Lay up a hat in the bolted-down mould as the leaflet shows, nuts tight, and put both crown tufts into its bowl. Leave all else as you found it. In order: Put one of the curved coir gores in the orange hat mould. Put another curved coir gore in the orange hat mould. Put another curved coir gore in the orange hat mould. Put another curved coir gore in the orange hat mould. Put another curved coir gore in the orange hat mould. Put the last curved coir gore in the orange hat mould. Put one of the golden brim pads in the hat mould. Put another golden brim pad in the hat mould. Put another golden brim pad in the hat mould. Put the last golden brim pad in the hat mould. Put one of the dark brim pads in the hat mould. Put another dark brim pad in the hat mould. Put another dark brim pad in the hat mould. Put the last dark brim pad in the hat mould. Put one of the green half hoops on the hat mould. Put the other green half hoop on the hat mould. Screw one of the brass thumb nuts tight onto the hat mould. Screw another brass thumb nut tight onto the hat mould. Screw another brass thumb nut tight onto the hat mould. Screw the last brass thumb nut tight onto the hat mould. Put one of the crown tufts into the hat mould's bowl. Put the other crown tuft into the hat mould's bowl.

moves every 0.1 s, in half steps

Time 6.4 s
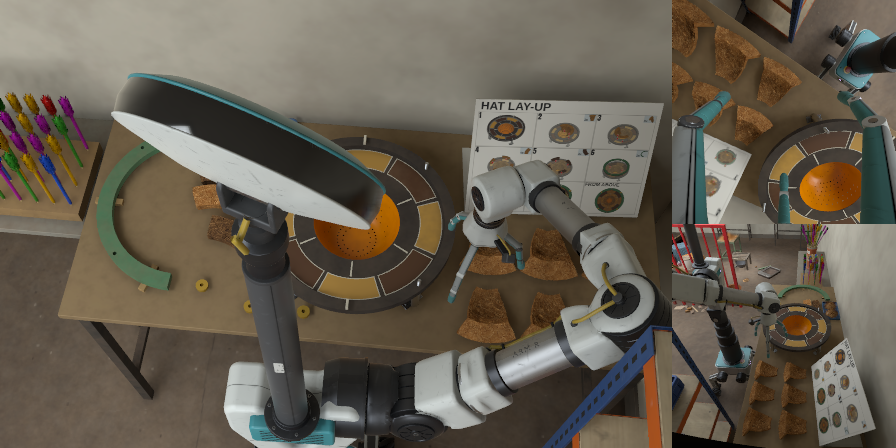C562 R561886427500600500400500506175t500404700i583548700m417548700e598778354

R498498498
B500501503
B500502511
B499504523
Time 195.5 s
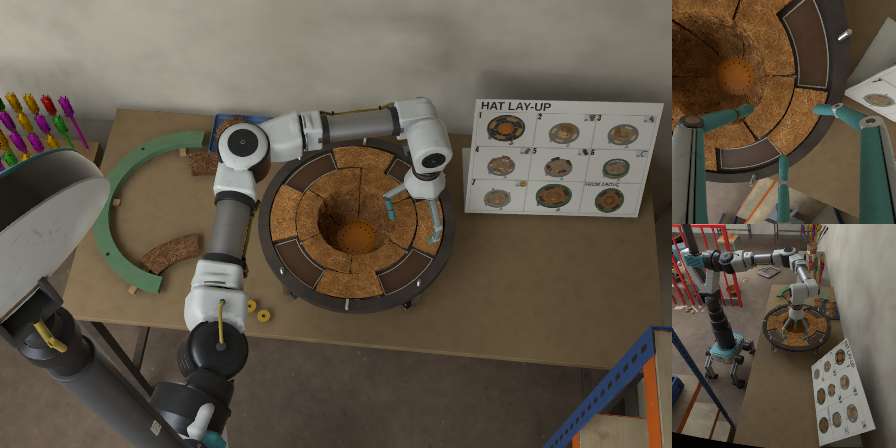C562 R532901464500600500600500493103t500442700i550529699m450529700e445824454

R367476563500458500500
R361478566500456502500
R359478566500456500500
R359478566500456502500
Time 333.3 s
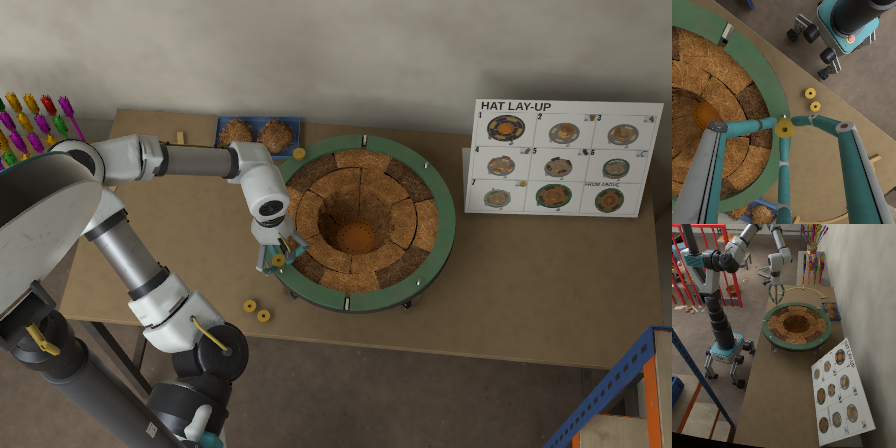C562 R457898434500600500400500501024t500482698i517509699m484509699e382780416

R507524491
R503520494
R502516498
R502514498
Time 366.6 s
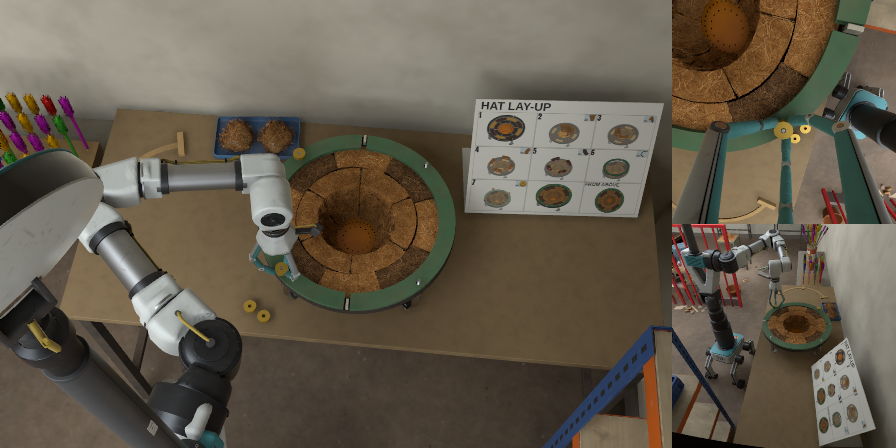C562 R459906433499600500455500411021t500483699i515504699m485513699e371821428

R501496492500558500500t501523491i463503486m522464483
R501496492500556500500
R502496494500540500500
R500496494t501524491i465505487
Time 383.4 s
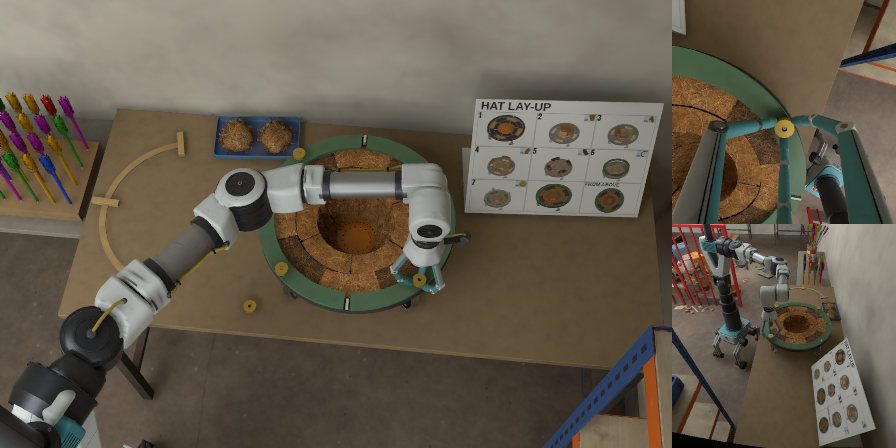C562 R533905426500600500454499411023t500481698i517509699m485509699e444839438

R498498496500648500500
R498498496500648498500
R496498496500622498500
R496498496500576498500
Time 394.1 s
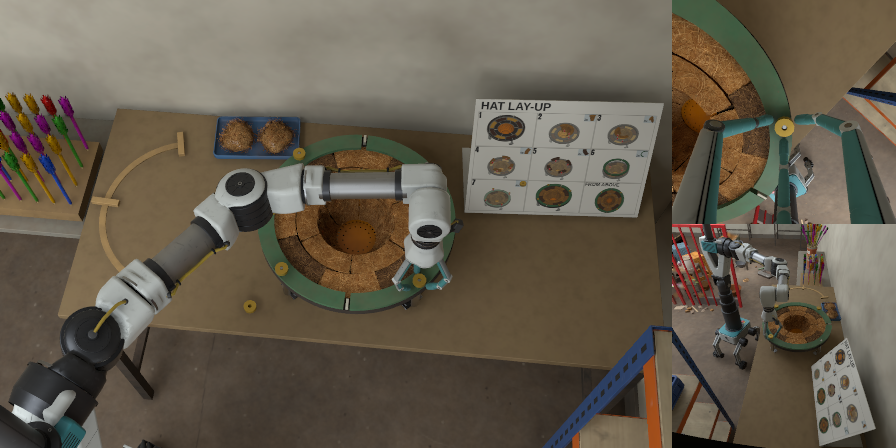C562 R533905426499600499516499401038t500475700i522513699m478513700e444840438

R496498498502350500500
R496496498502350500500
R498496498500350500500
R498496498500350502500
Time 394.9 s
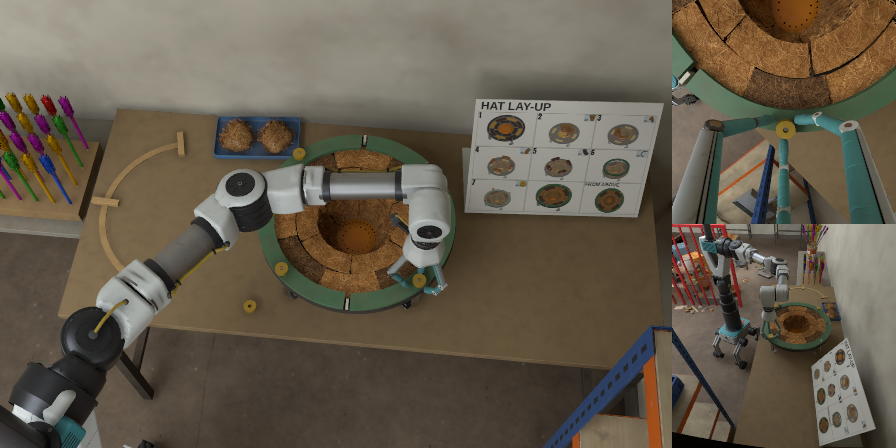C562 R533905426500600499594501535038t500475700i522513699m478513700e444840438

R496498498500350500500
R496498500500350502500
R498496500500350502500
R498496498500350502500e503498494
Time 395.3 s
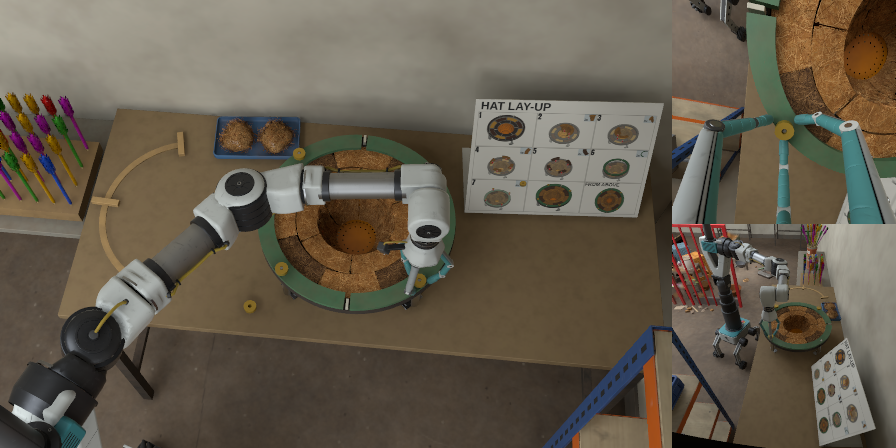C562 R533905426500600499532501595038t500475700i522513699m478513700e444840438

R498496498502350500500
R496496498502350500500
R496498498502348500500
R496498498500348500500
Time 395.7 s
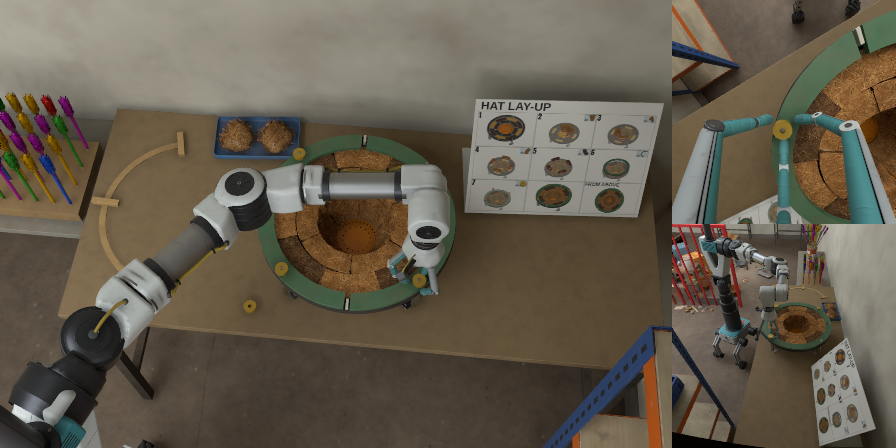C562 R533905426500600500447500585038t500475700i522513699m478513700e444839438

R498498498500358500500t500503500i498499500m503499500
R498496498500398500500t500509500i493496500m508496500
R498496500500442500500t500503499i497498499m503498499
Rt500507498i492495498m508495497
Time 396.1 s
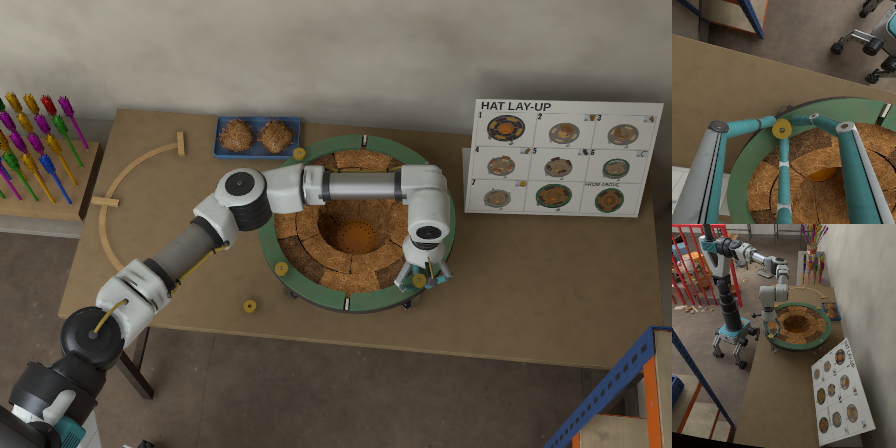C562 R533905425500600500406500535027t500479700i517510699m482510700e444839438

Rt500511496i488493495m513493495
Rt500514496i485492495m516491495
R496496498t500511496i489494496m512493496
Rt500508498i493495498m509494497
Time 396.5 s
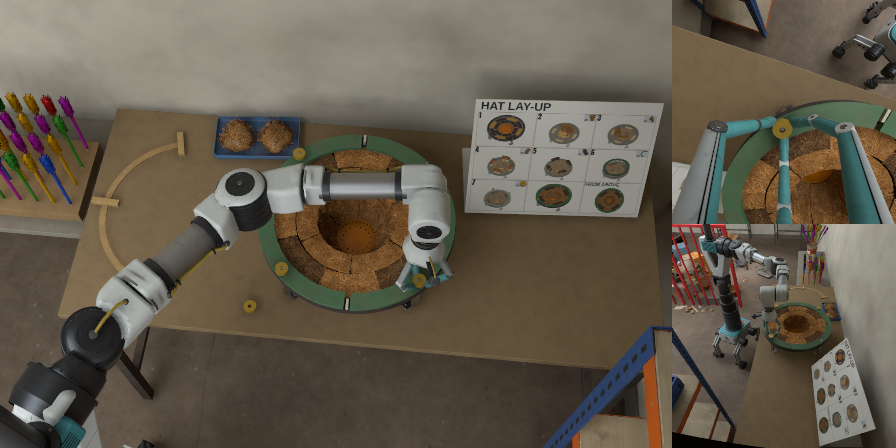C562 R533906426500600500405500532023t500480699i514509698m484509699e444839438

hold
R496496498500526500500
R496496498500574500500
R496496498500616500500
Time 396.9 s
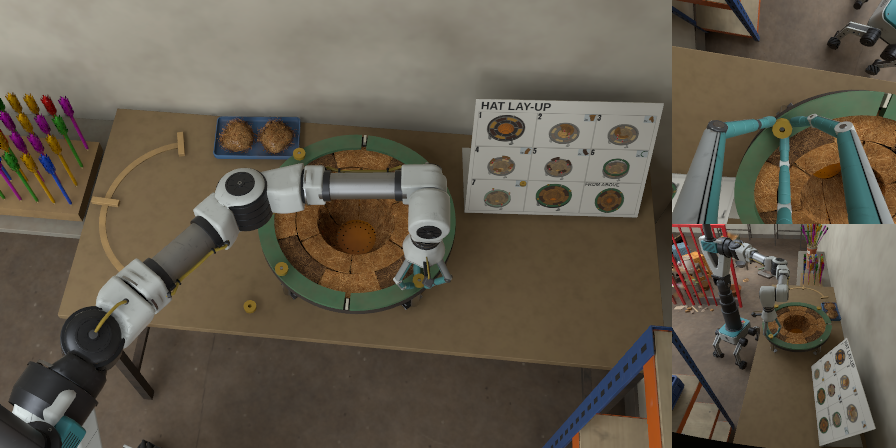C562 R533906426500600500415500553024t500480699i515508698m485510699e444839438

R496496498500640500500
R496496496498648498500t500510497i492496497m509492497
R496496496498650498500t500511497i490494497m510491496
R496496496498650500500t500512496i488493495m513489494
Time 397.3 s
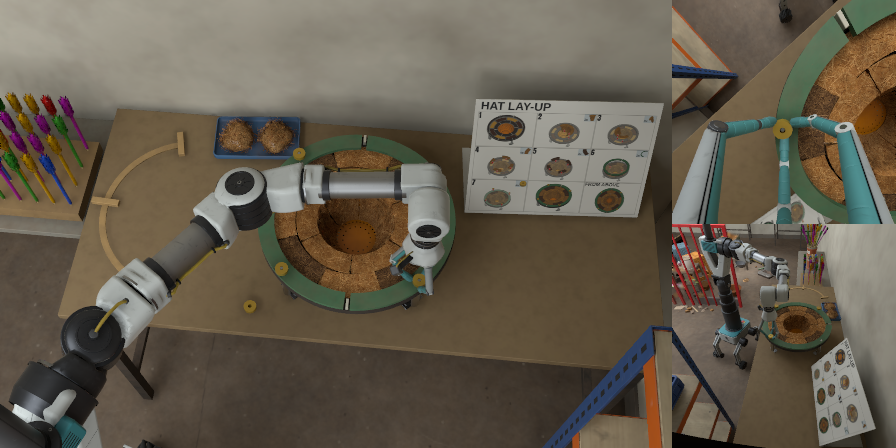C562 R533906426500600499485501599023t500481699i514509698m484510699e444839438

R496496496500650500500i488492495m514488494
R496496494500652500500
R496496494500652498500i488491495
R496496494500652498500i488490495
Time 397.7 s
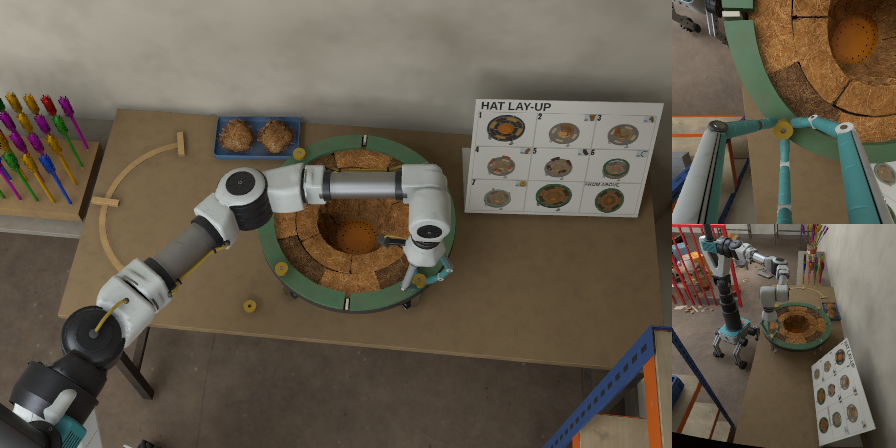C562 R533906426500600500567500574023t500482698i514510698m484511699e444839438

R494496495500650500500
R494494495500650500500
R494494495500652500500
R494494495498652500500t500509497i486490494m513485494
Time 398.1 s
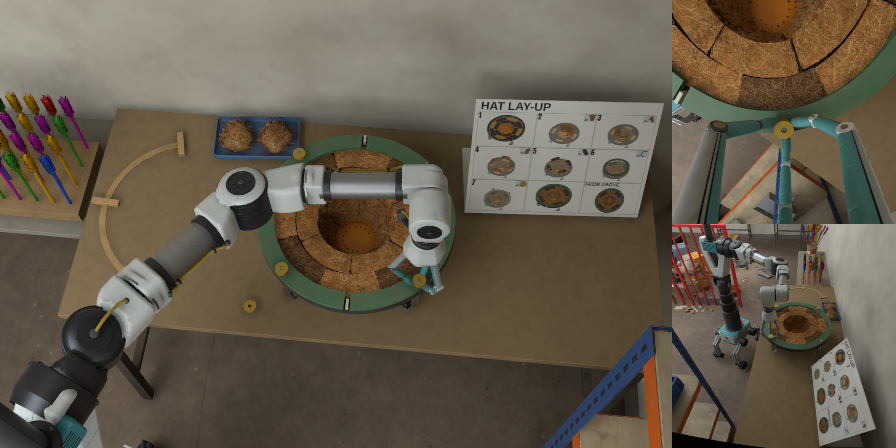C562 R534906426500600500600500495023t500483698i516509698m486512699e444839438

R492494497498652500500
R492496497500650500500i484491494m511485494
R492496497500650500500
R492494497500650500500
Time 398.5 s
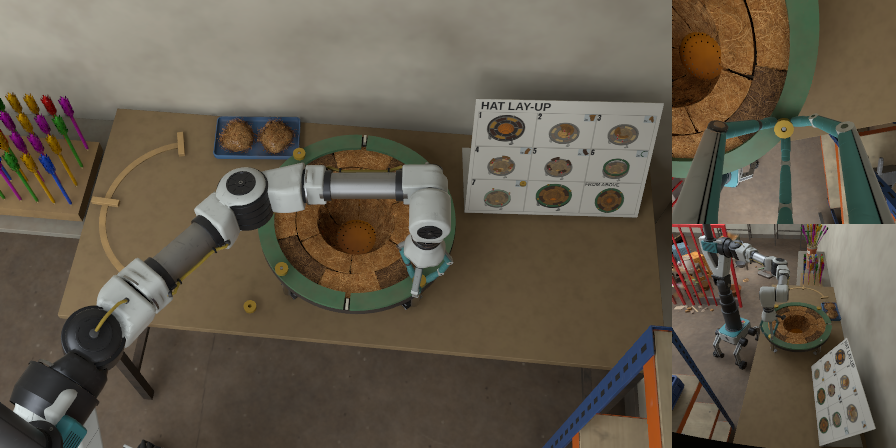C562 R534906426500600500559500419023t500482698i516509698m487511698e444839438

R492494497500652500500t500510497m509485495
R492494499500652500500
R492494499500650500500
R492494501500650500500
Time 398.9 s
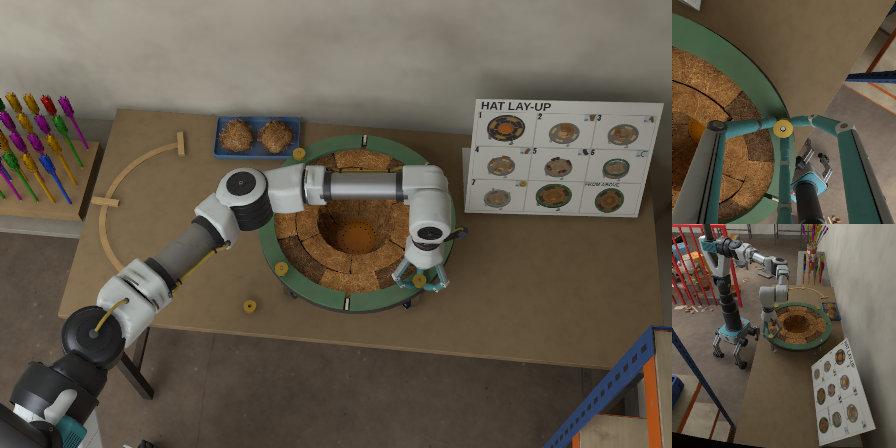C562 R534906425500600500475500403023t500480699i516508698m486509698e444839438

R492494501500650500500i484494494m508486495
R492494501498650500500
R494494500498650500500
R494494500500626498500t500507498i493497498m505494498
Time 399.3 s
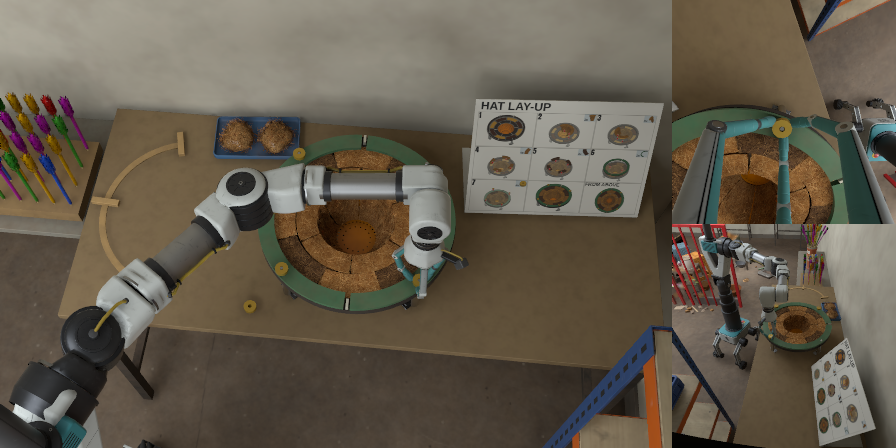C562 R533906425499600499409499458023t500480699i514508697m485508698e444839438

R494494500500580498500t500501500i501500501m501501500
R496494500500538500500t500499500i502500501m500501500
Rt500499500i502501500m499501500
R498496498t500499500i502501500m498501500
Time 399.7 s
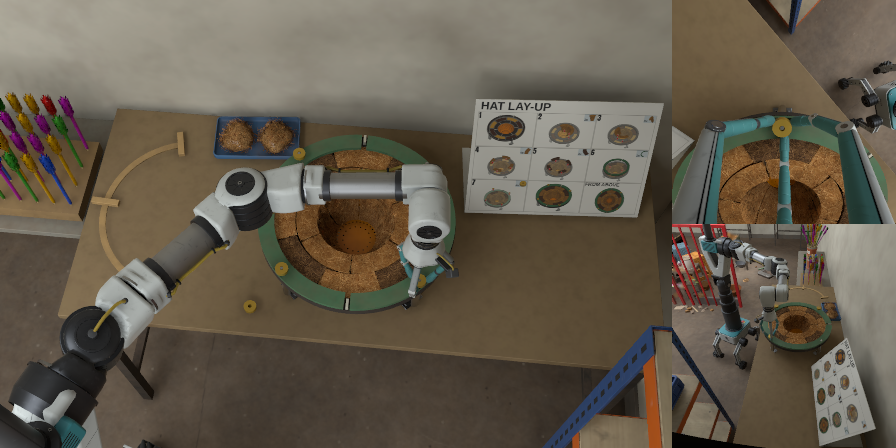C562 R533905426499600500402499482027t500477699i516509698m484510699e444839438

Rt500498500i503501500m498501500
Ri502501500
Ri502501500m498501500
R498498498500492498500i502502500m497501500
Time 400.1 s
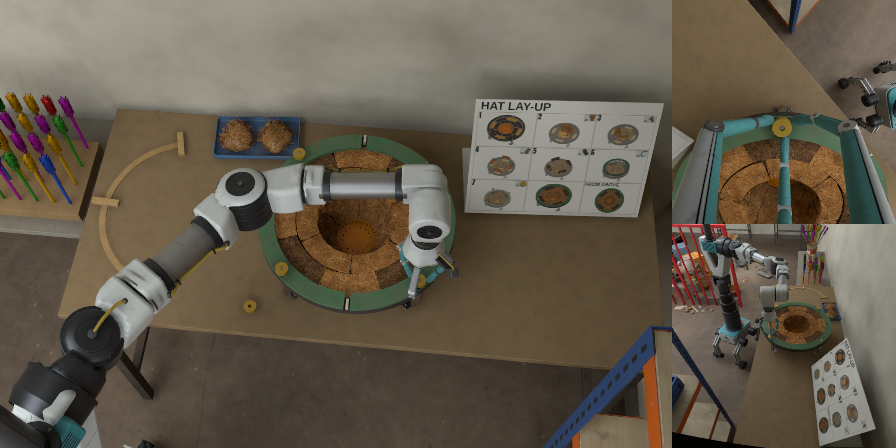C562 R533905426499600500402499482032t500475699i519510698m482511699e444839438

R498498498500450500500i502502501m496501501
R496498498500404500500i502502501m497501501
R496496498500368500500
R496496498502354500500t500499500
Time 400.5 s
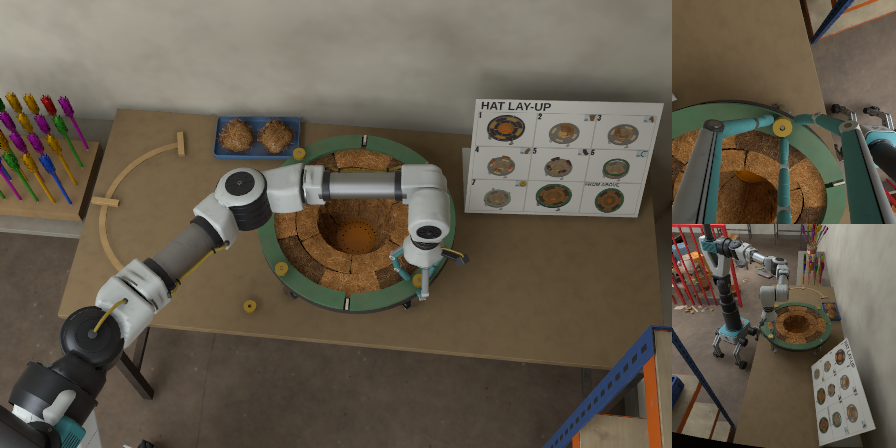C562 R533905426500600499426499433036t500475699i521512699m479512700e444839438

R496496500500350500500
R498498498500350502500
R498498498500350500500
R498496498500350502500
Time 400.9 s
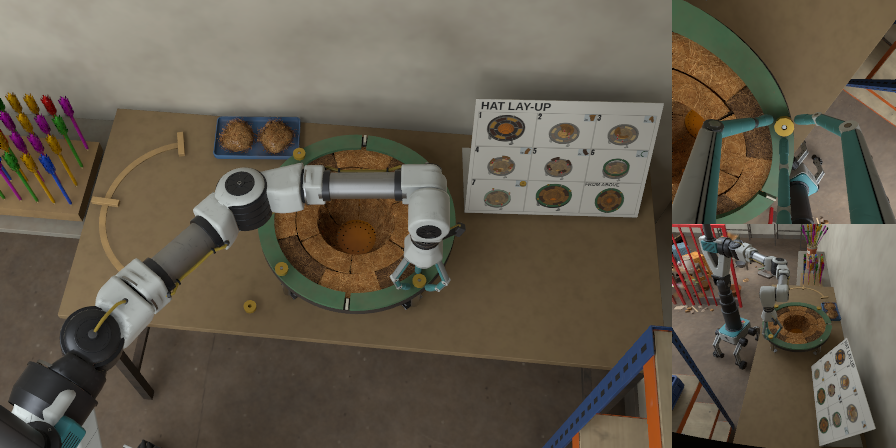C562 R533906426500600499505499400037t500474699i521512699m479512700e444839438

R498496498502350500500
R498496498502350502500
R498498498502350500500
R498496498500348500500
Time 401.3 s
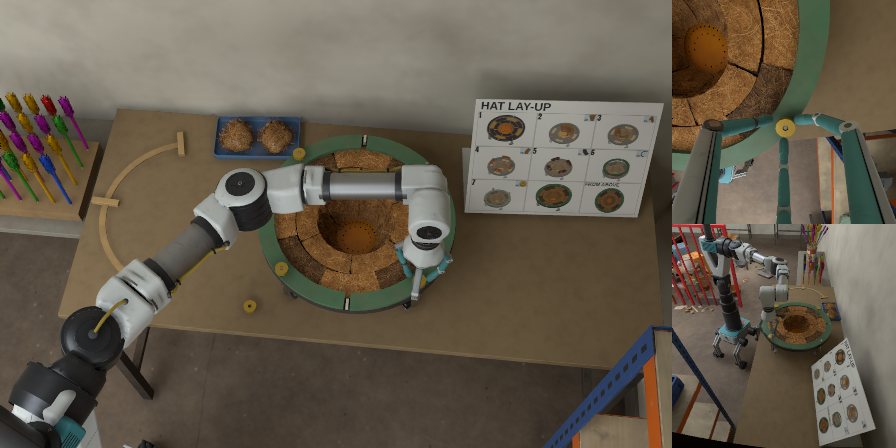C562 R533906426500600500580500440037t500474699i521512699m479512700e444839438

R496496500500348500500
R496496500500348500500
R496498498500350502500
R498498498500350502500
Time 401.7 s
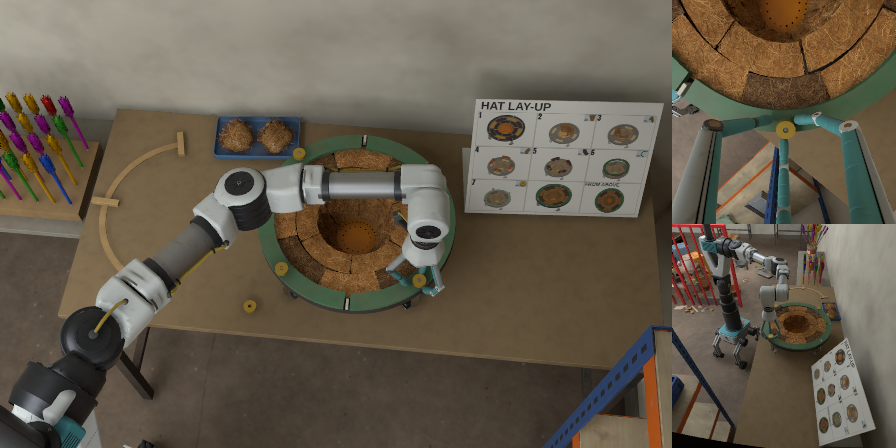C562 R533905426500600499597500525037t500474699i521512699m479512700e444839438

R498496498500350502500
R498496498500350500500
R496496498500350500500
R496498498500350500500
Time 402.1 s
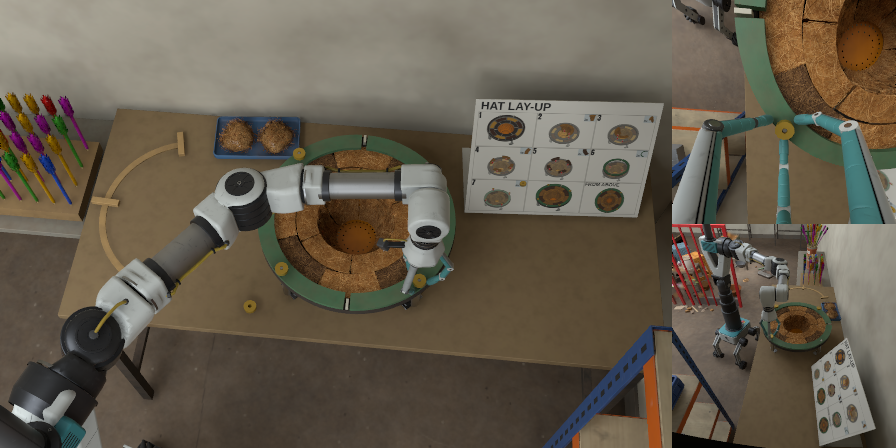C562 R533905426500600499542501591037t500474699i521512699m479512700e444839438

R498498498500348502500
R498498498500348502500
R498496498500350502500
R496496500502350500500
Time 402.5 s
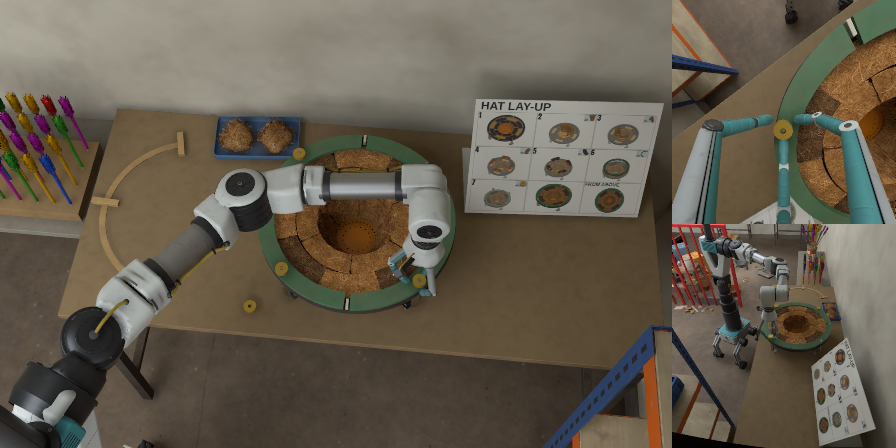C562 R533905426499600499456501590037t500474699i521512699m479512700e444840438

R496496498502350500500
R496496498502356500500t500502500i498499500m503499500
R498496498500396500500t500508500i493496500m505498500
R498498498500442500500t500511500i491495500m505497500
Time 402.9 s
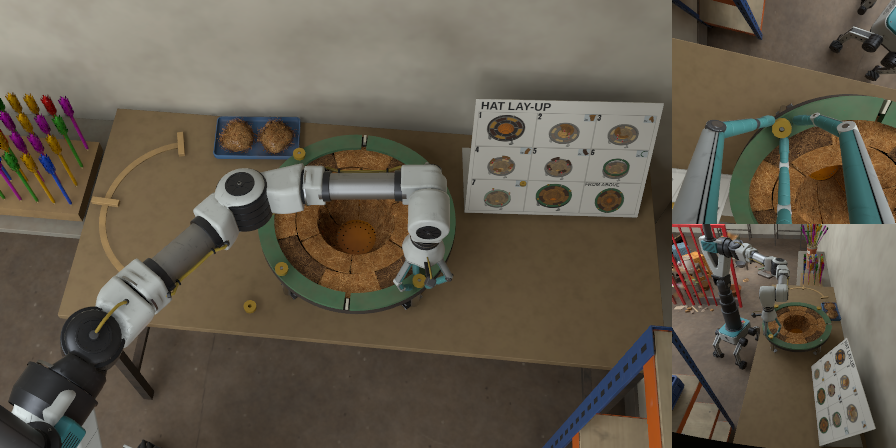C562 R533905426500600500407500536028t500479699i517510699m482511700e444840438

R498498498t500504500i496498500m504497500
Rt500501500m502499500
Rt500506498i494496498m509495497
Rt500512496i487492495m514492495
Rt500511496i488493495m513493495
Ri489494496
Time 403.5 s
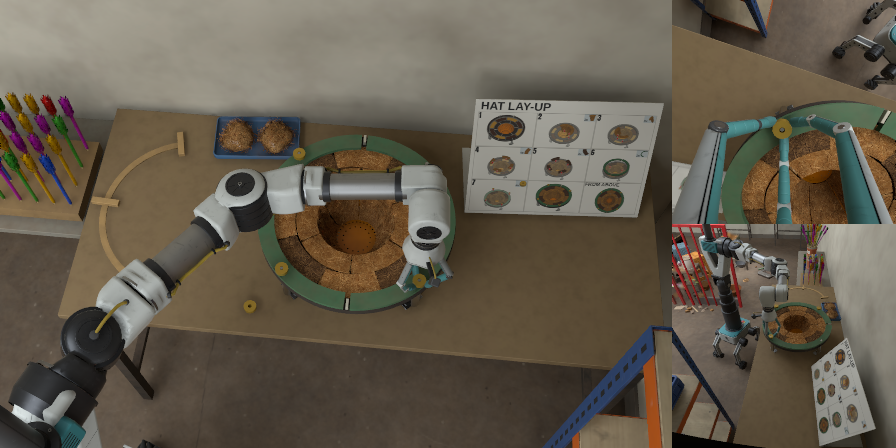C562 R533906425500600500405500531023t500481699i514508699m483510699e444840438

R496496500500526500500t500512496i487493495m515491494
R496496500500572500500t500514496i485492494m517490494
R496496500500616500500i484492494
R496496500500640498500i483493494m516489494
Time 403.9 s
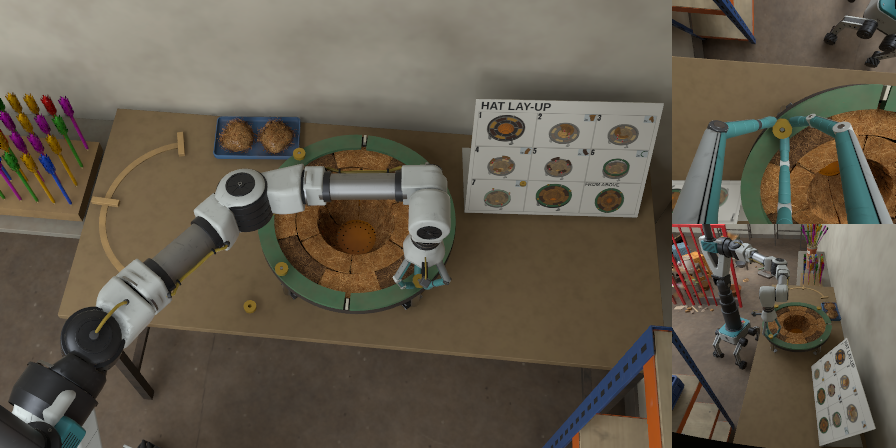C562 R533906426500600500421500561023t500481699i514507699m484510699e444840438

R496496498498648498500
R496496498498650500500
R498496498500650500500
R498496496500650500500
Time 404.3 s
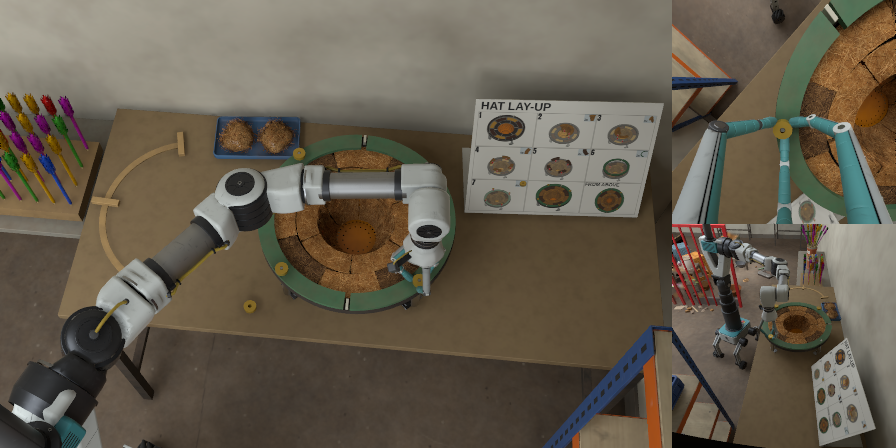C562 R533906426500600499495501600023t500482699i514508699m484511699e444840438

R496496496500652498500m516487493
R496496496500652498500
R496496496500652498500
R496496494500650500500
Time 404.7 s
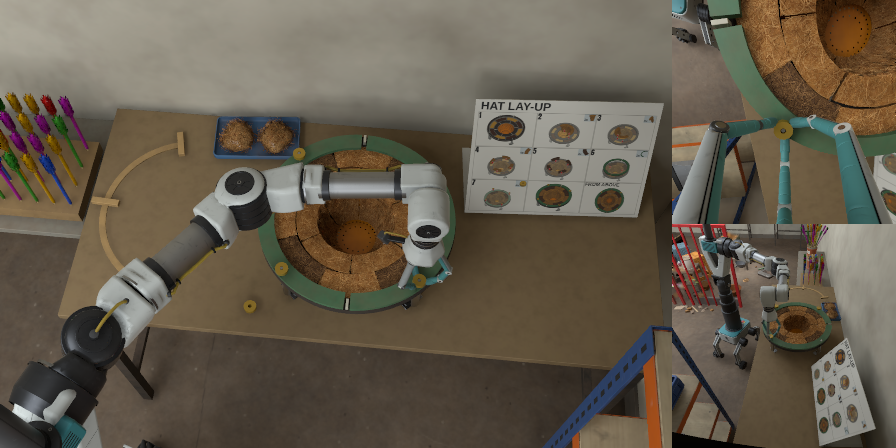C562 R533906426500600500575500567023t500483699i513509699m484511699e444839438

R496496494500650500500
R496496494500650500500
R496496494498652500500
R494496495498652500500t500510497i482492493m516484493
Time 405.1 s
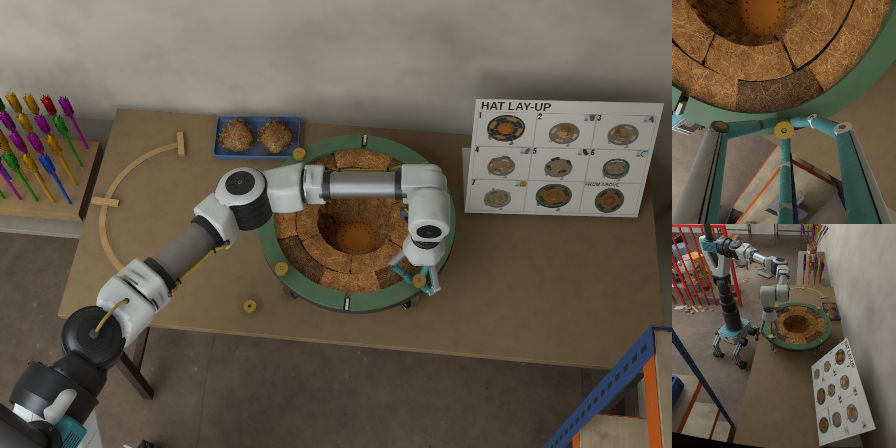C562 R533906426500600500599500485023t500483698i515509699m485512699e444839438

R494496495500652500500
R492496495500650500500
R492496495500650500500
R492496495500650500500i480493493m514484493
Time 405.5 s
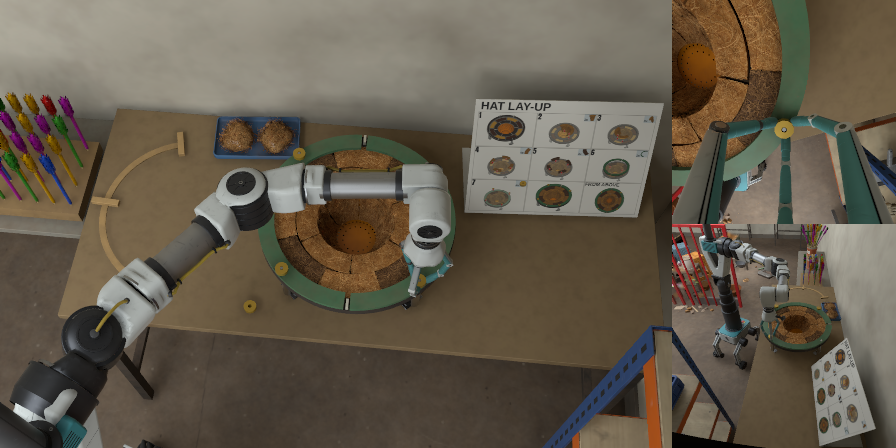C562 R534906426500600500551500414023t500483699i516508699m486512699e444839438

R492496497500652500500
R492496497500652500500i479495493m512485493
R490496499500652500500
R490494499500650500500
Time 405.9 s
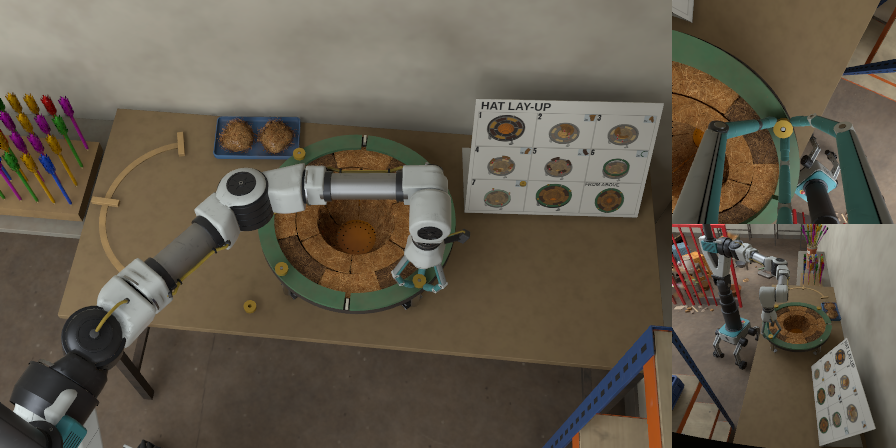C562 R534906425500600500465500406023t500481699i515508699m485510699e444839438

R490494501500650500500
R492494501500650500500
R492494501500626500500t500507498i490498497m507494497
R492494501500580500500t500501500i501500500m501500500
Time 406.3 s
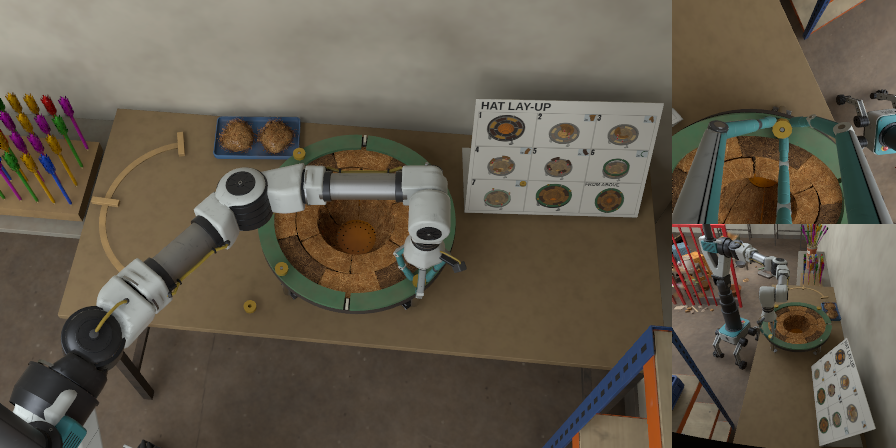C562 R533906425500600500406500465023t500480699i514508699m484509699e444839438

R494494502t500499500i502500500m500501500
R494496502500512500500t500499500i502502500m499501500
R496496500t500499500i501502500m498501500
Rt500499500i502502500m497502500
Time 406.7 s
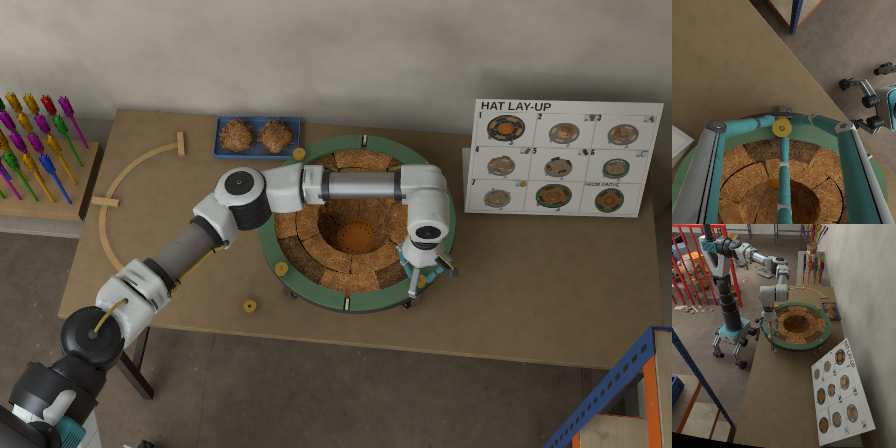C562 R533906426500600500402500481029t500477700i517509699m483510699e444839438

Rt500497499i503502500m497502500
Rt500497499
R498498498500492500500t500499500i502501500
R498498498500454500500i502502500m499500500
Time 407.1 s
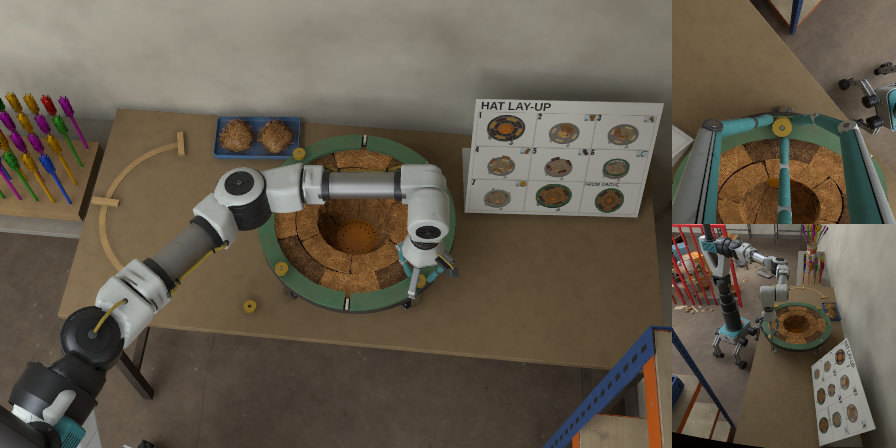C562 R533905426500600500402500480035t500474699i520511699m480512699e444839438

R498496498500410500500m498500500
R498496498500378500500
R496496498500364500500
R496498498500360502500
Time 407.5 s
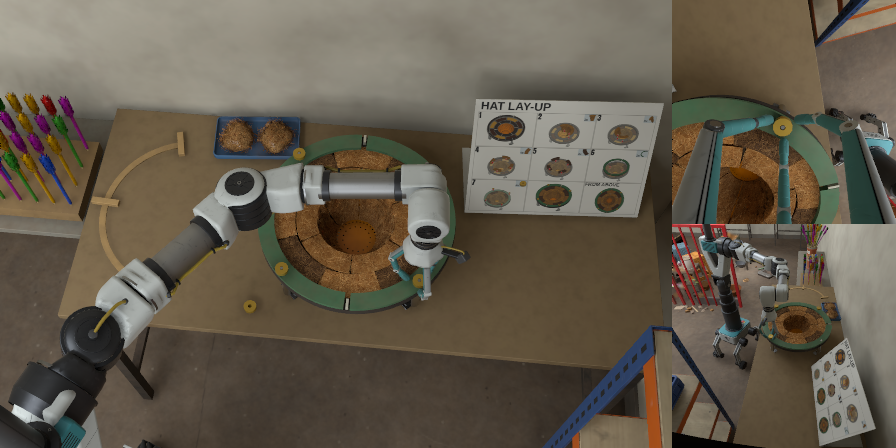C562 R533905426500600499431500428037t500475699i522512699m478512699e444839438

R496498500500358502500
R498498498500358502500
R498496498502360500500
R498496498502360500500
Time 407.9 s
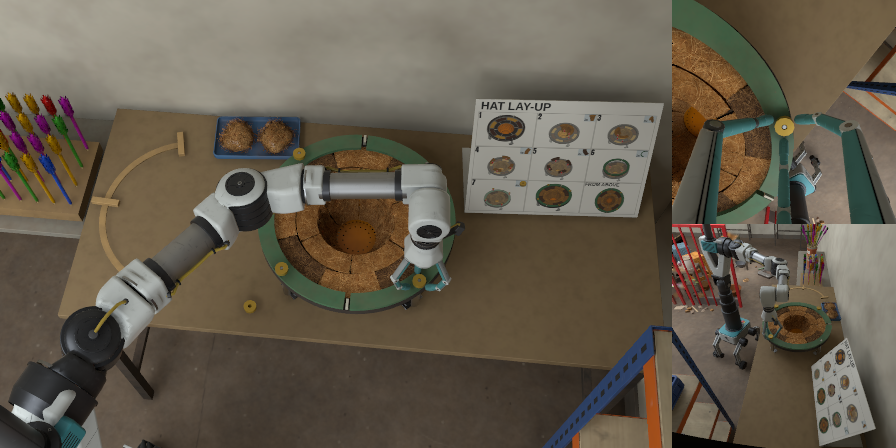C562 R533906426499600499507499400037t500475699i522512699m478512699e444839438

R498496498502360500500
R498496500500358500500
R498498498500358500500
R496496498500358500500
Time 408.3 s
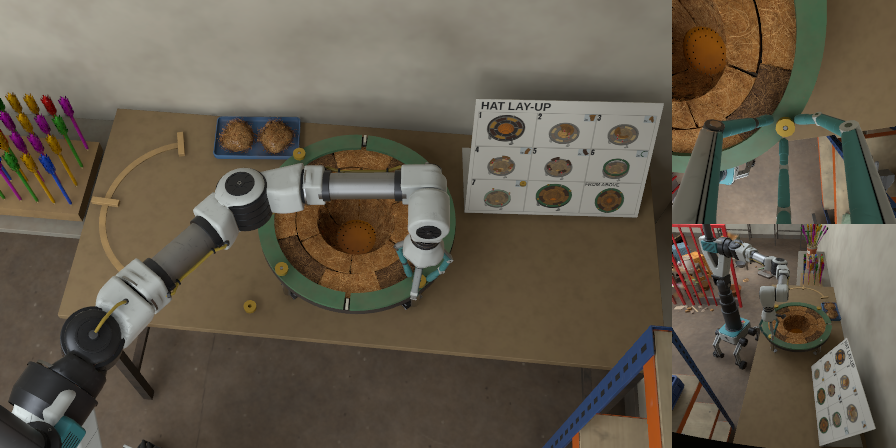C562 R533906426500600499578500438037t500475699i522512699m478512699e444839438

R496496498500360502500
R496496498500360502500
R498498498500360502500
R498498498500360500500
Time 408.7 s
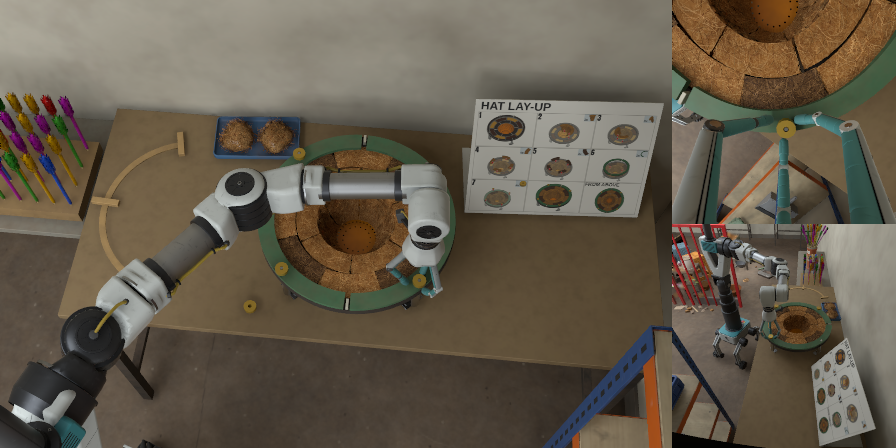C562 R533905426500600499599501516037t500475699i522512699m478512699e444840438

R498498498500358500500
R496496500500358500500
R496496500500358502500
R498496498500360502500
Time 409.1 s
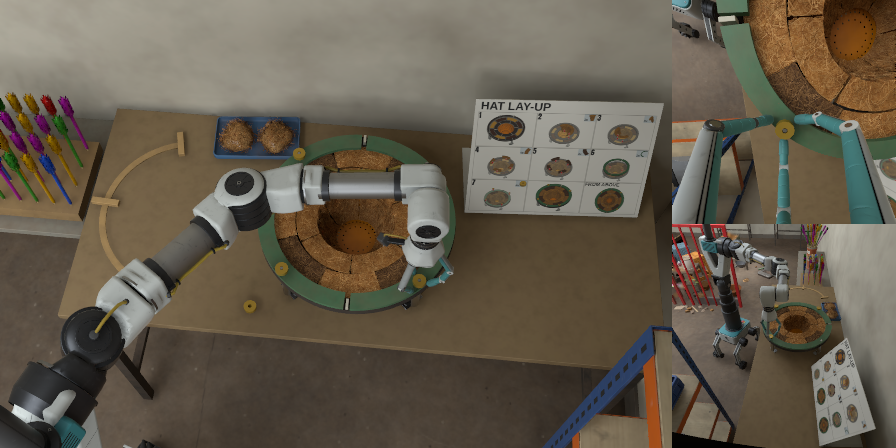C562 R533905426500600499555501584037t500475699i522512699m478512699e444840438

R498498498500360502500
R498496498502360500500
R496496498502366500500t500503500i498499500m502499500
R496496498500402500500t500508500i493496500m507496500
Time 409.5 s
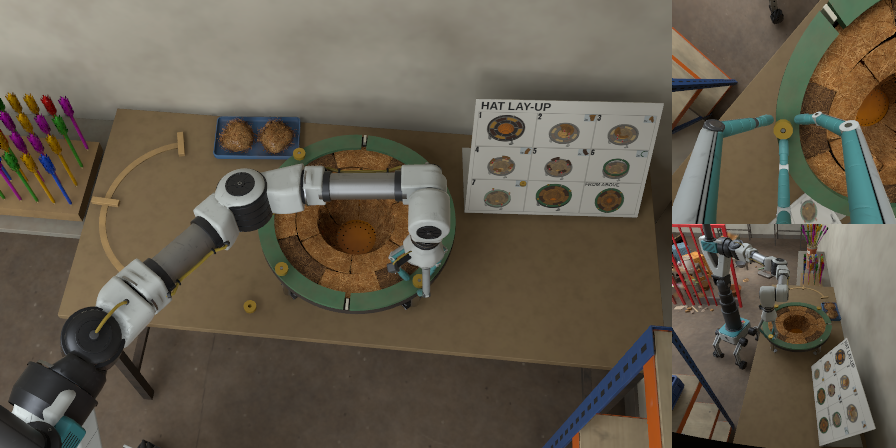C562 R533906426500600500476500597036t500476699i521512699m478512699e444840438

R498496498500446500500t500501500i499499500m501500500
Rt500505498i494497498m506497498
R498498498500494500500t500508497i490495496m512494496
Rt500507498i492496497m509495497
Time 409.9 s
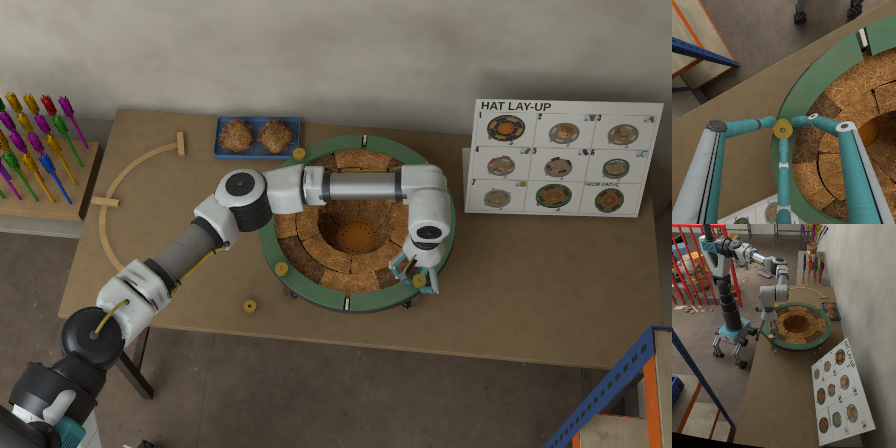C562 R533906426500600500454500589025t500481698i514508698m482510699e444840438

Rm509495497
Rt500507498i494496498m511494497
hold
R496496498500526500500
